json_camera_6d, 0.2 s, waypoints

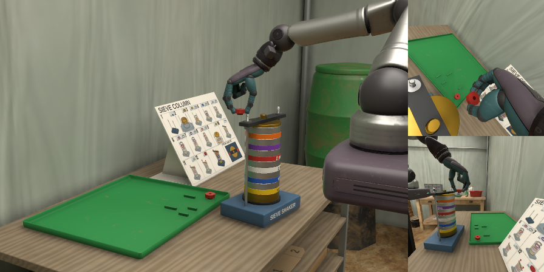R 104 -79 1457, -3 98 19, -98 -6 18, 23, tips 15 25 124, 24 63 125, 6 63 125, -10 43 56, -22 41 51. Base. Camera 551, 0 -97 -23
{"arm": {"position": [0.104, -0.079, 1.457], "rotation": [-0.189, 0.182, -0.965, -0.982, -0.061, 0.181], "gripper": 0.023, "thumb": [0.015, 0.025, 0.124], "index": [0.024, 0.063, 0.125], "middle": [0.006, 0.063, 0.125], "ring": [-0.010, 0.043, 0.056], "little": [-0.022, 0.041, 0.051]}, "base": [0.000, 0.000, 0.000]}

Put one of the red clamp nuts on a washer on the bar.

{"arm": {"position": [0.123, -0.090, 1.455], "rotation": [0.032, 0.181, -0.983, -0.999, -0.012, -0.035], "gripper": 0.008, "thumb": [0.016, 0.042, 0.120], "index": [0.022, 0.051, 0.121], "middle": [0.006, 0.058, 0.123], "ring": [-0.010, 0.044, 0.055], "little": [-0.021, 0.041, 0.051]}, "base": [0.000, 0.000, 0.000]}
